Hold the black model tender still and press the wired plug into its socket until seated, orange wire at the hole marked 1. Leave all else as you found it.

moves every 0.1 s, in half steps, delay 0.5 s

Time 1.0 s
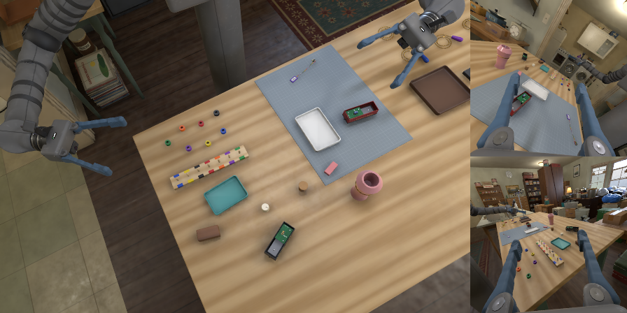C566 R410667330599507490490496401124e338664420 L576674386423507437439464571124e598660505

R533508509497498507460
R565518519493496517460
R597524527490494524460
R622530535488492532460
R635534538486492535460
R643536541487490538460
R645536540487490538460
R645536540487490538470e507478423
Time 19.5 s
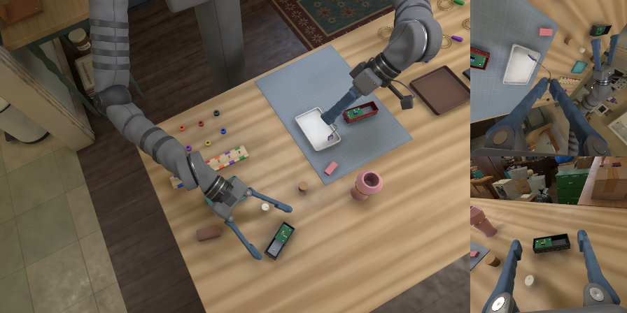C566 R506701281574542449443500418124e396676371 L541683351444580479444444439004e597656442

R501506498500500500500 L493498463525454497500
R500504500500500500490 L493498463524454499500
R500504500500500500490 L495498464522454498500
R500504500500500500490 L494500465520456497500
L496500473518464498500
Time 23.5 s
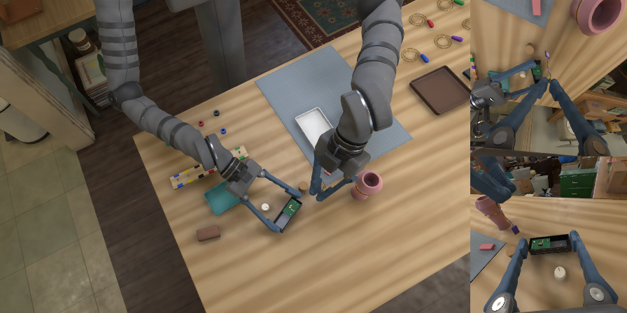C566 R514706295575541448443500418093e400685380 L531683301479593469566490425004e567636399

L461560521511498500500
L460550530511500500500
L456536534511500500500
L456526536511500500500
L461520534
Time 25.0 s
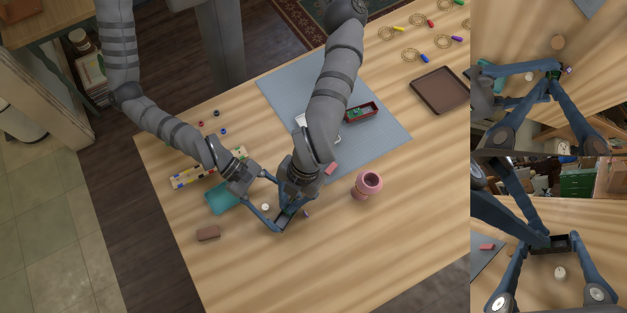C566 R514706295575541448443500418093e400685380 L514702298485597478582500443004e548638392

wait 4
R497516501 L503502497500504500500
R497512501501500503500 L506504496500506500500
R497510501 L507504494500508500500
R499508502
R499508502502500501500 L501500496500504500500
L501500498
hold
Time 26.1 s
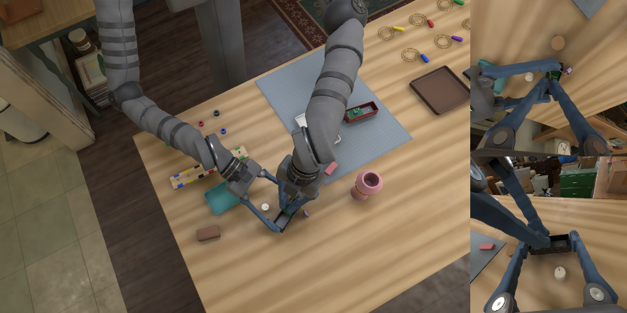C566 R514706295575541448443500418093e400685380 L514702298485597479582500442004e548638392

hold
L503504499497502497500
L503506499496502494500
L503508499
hold
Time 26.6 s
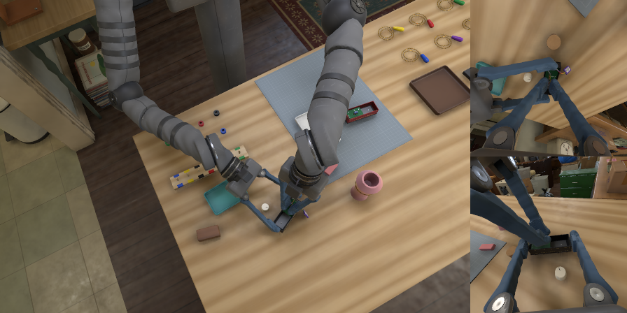C566 R514705295575541448443500418093e400685380 L515703298485597479580500440004e547637392

hold
L500502500
hold
hold
hold
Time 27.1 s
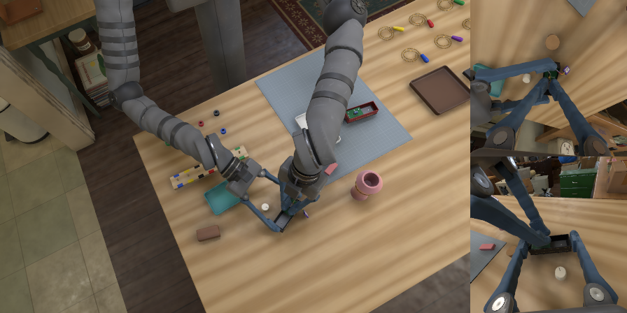C566 R514705295575541448443500418093e400685380 L515703298487597478579497439004e548638392

L500502500
L500504500
L500506500
L500508500
L500508500
L498510499
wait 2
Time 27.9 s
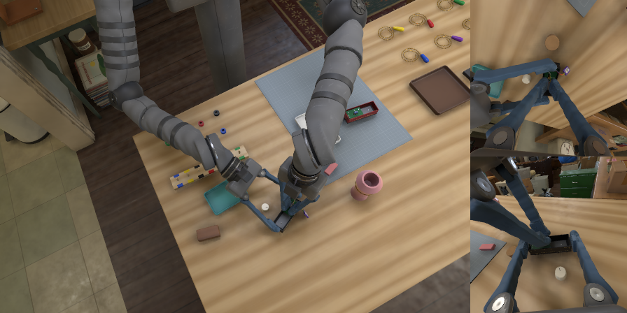C566 R514705295575541448443500418093e400685380 L515704298487597477579497439004e548638392

hold
hold
L500510500
L499512502
L501516503
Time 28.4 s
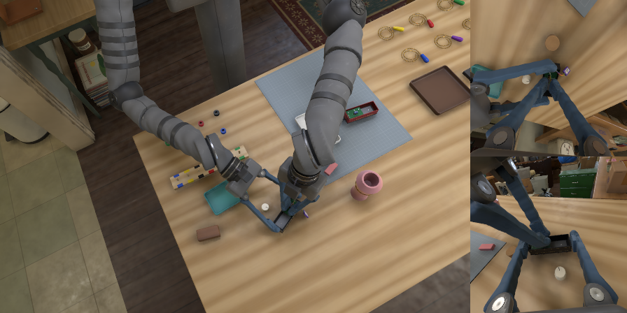C566 R514706295575541448443500418093e400685380 L515704298487597477579497439004e548638392

L501518503
L501520503
hold
hold
hold
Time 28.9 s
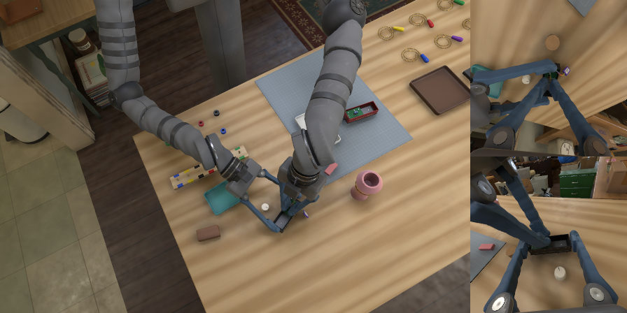C566 R514706295575541448443500418093e400685380 L515704298487597477579496439004e548638392

hold
hold
hold
L500514500
L500516500
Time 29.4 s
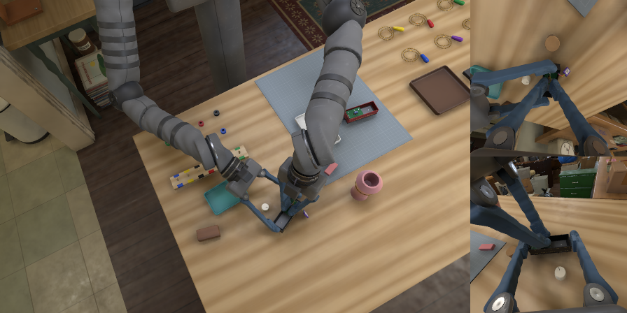C566 R514706295575541448443500418093e400685380 L515705298487596477579496439004e548639392

L500518500
L500520500
L499522502
hold
R499506502
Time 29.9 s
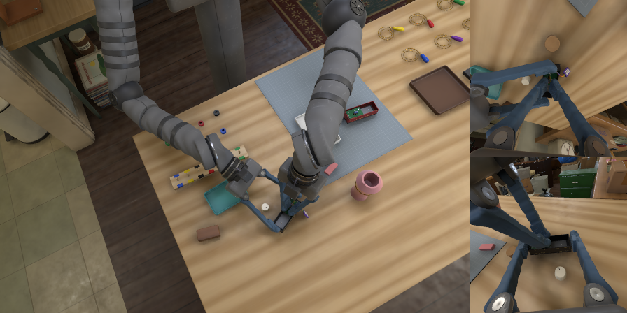C566 R514706295575541448443500418093e400685380 L515705298487596477579496439004e548639392

hold
hold
hold
hold
L500512500
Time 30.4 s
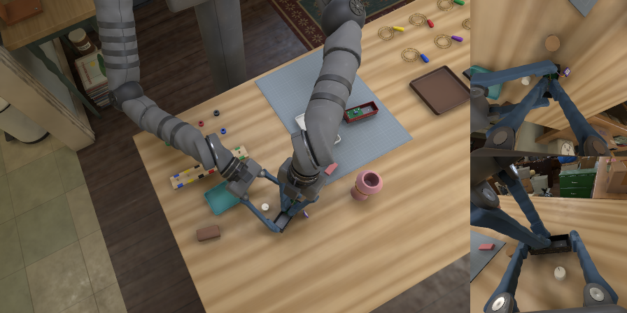C566 R514706295575541448443500418093e400685380 L515705298487596477579496439004e547639392

L500506500
L500502500
L500498500
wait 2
L500498500
hold
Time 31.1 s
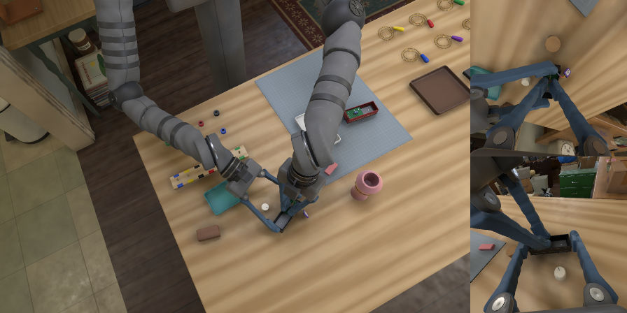C566 R514706295575541448443500418093e400685380 L515706298487597477579496439004e547639392

hold
hold
hold
L500500500500502500510
L500502500500502500509
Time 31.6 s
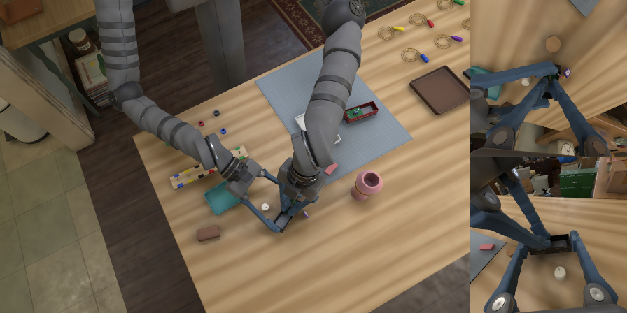C566 R514705295575541448443500418093e400685380 L515706298487597478579497439004e547639392

hold
hold
L495504502
L497500503
L499488504
L502476507
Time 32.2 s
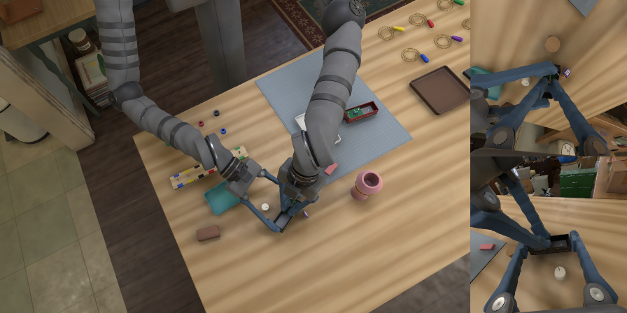C566 R514706295575541448443500418093e400685380 L515705298487596477579496439012e547639392

L509458516496498499500
L515444532494498498500
L527438558488496497500
L535434585482496497500
R501506498 L544436607476496495500
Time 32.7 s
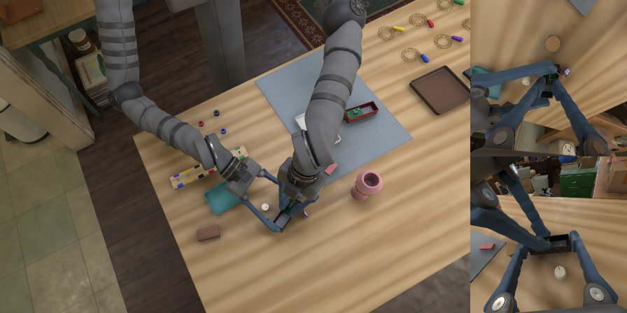C566 R514706295575541448443500418093e399685380 L515705298487597478579497438015e548639392

R500502496500500500500 L549438622472496493500
R497500486 L548440624472496493500
R494498476 L544444616474496494500
R491496464500498500500 L535456591480496496500
R486496454501496498500 L526470566
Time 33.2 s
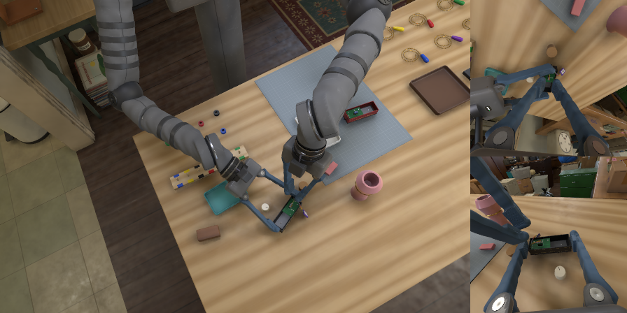C566 R514706295575541448443500418093e399685380 L519694307489595470580490441015e563639398

R483496446501494498500 L513484537494498500500
R480498443501494498500
R480498443
R480500447498496499500
R483502457
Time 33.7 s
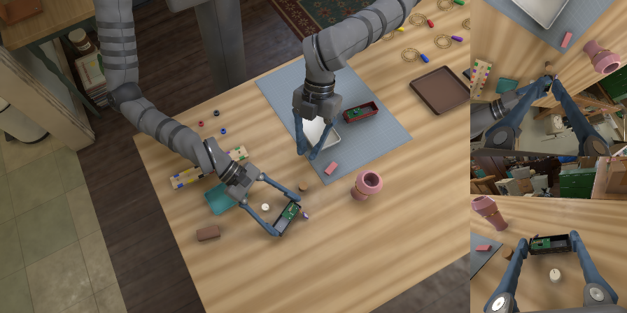C566 R513705292575541448443500418093e399684379 L527683328494588453581476446015e587642417

R487502467
R493502480
hold
hold
hold
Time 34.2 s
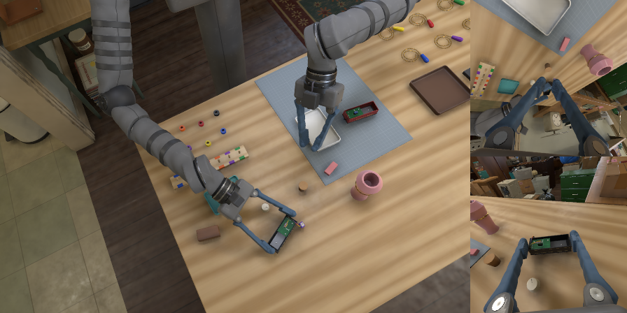C566 R510705281577541451446500416093e398677371 L529681332494587451581476447015e591642421

hold
hold
hold
R500500500500500500521
hold
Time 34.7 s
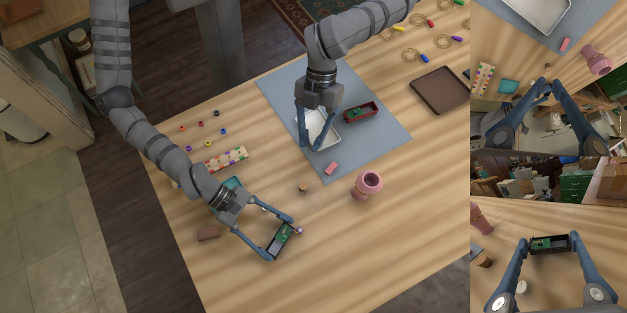C566 R508706278577540451447500415093e398675368 L529681332494587451581476447015e591642420

hold
hold
hold
hold
hold
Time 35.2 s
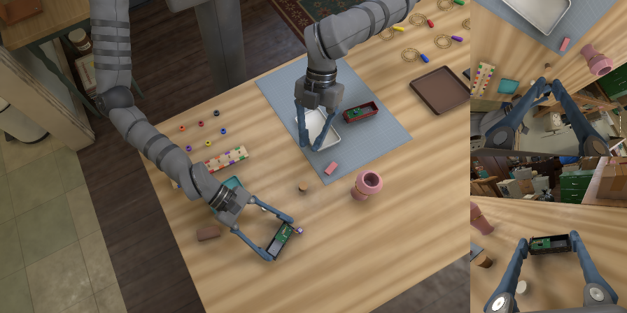C566 R508706278577540451447500415093e398675368 L529681332494587451581476447015e591642420

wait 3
R497496501
R489486506
R480472513
R464454525
R450440539
R435428556
R423418569
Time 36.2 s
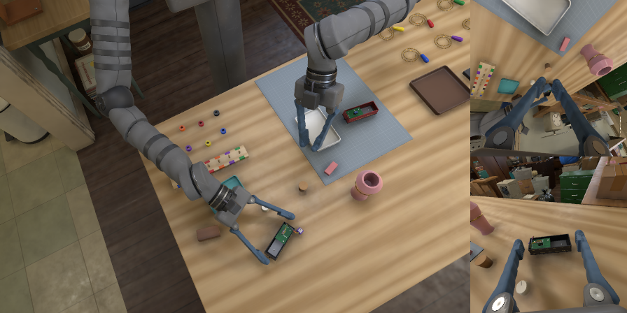C566 R508705278577540451447500415114e398675368 L529681332494587451581476447015e591642420

R415416578
R416416581
R426426572
R442442561
R463462539
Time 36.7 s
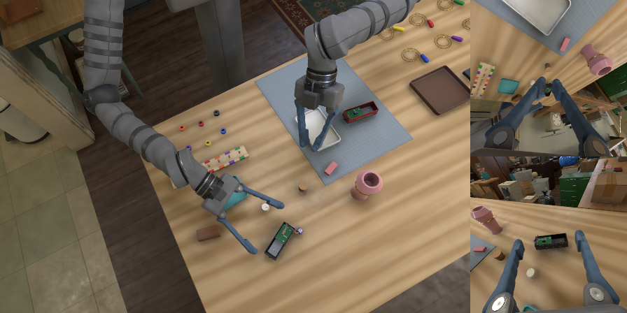C566 R500695285577540451446500416114e388674371 L529681332494587451581476447015e591642420

hold
R493492508
hold
hold
hold
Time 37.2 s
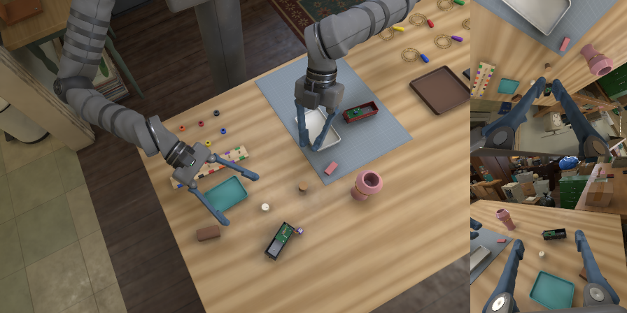C566 R485681298577540451446500416114e369670378 L529681332494587451581476447015e591642420

hold
hold
hold
hold
hold
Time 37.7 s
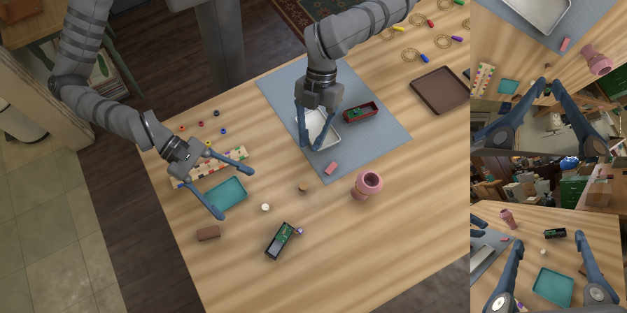C566 R484679300577540451446500416114e366668379 L529681332494587451581476447015e591642420

hold
hold
hold
hold
hold
